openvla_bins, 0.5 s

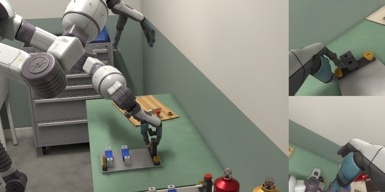R -46 -220 1549, 1 93 37, 100 -2 3, 119, tips 21 -14 152, 30 130 154, 6 130 155. L 32 212 1740, 2 93 38, -98 9 -17, 0, tips 5 -44 153, 38 -72 155, 9 -55 88. Camera 892, -2 -93 -37

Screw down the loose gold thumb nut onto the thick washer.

128 128 128 128 128 128 255 128 128 128 128 128 128 128 128 128 128 128 128 128 128 128 32 137 138 128 119 119 128 128 128 128
